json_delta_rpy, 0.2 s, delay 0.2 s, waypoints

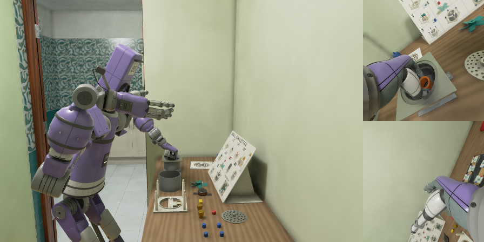R 426 -343 1380, 43 90 2, 84 -40 -36, 96, tips 15 -12 123, 21 106 124, 4 106 125, -13 107 122. L 270 452 900, 4 0 -100, -97 -24 -4, 18, tips 14 -23 124, 15 -68 125, 6 -45 63, -10 -43 55. Base. Camera 688 -1183 1455, -21 96 -16, 98 21 -1

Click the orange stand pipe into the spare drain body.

{"right": {"position": {"x": -0.1, "y": -0.1, "z": 0.0}, "rotation": {"roll": -0.1, "pitch": 0.2, "yaw": -0.1}}, "left": {"position": {"x": -0.1, "y": -0.2, "z": -0.1}, "rotation": {"roll": 0.5, "pitch": 0.0, "yaw": 0.1}, "grip": 0.03, "thumb": {"thumb_x": 2.3, "thumb_y": -15.0, "thumb_z": -3.5}, "index": {"index_x": 2.2, "index_y": 14.9, "index_z": -3.9}, "middle": {"middle_x": 0.0, "middle_y": 0.0, "middle_z": -0.1}, "ring": {"ring_x": 0.0, "ring_y": 0.8, "ring_z": 0.8}}, "base": {"forward": 0.0, "left": 0.1, "turn_left": 0.0}}
